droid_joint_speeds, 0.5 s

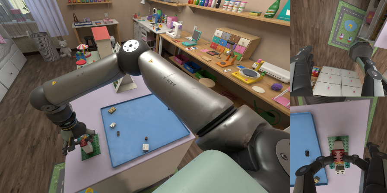R joints 102 -3 -111 84 -69 14 95, 502 74 123, 0 1 -100, 15 99 1, 17, tips 0 -19 129, 23 78 145, 0 16 131, -23 78 145. L joints -7 139 -13 100 -58 44 -159, 421 558 331, 0 0 -100, 0 -100 0, 126, tips 0 76 145, 23 -74 147, 0 -74 147, -23 -74 147. Torso joints 723. Base. Head -32 43. Camera 125 -40 675, 62 -38 -69, -52 -85 0

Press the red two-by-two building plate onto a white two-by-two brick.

[-0.02, 0.00, -0.01, -0.03, 0.01, -0.01, -0.01, 0.98, 0.000, 0.000, 0.000, 0.000, 0.000, 0.000, 0.000, 0.000, 0.000, 0.000, 0.000, 0.000, 0.00, 0.00, 0.00, 0.00, 0.00, 0.00, 0.00, 0.00, 0.000, 0.000, 0.000, 0.000, 0.000, 0.000, 0.000, 0.000, 0.000, 0.000, 0.000, 0.000, 0.000, 0.000, 0.000, 0.000, 0.00, 0.00]
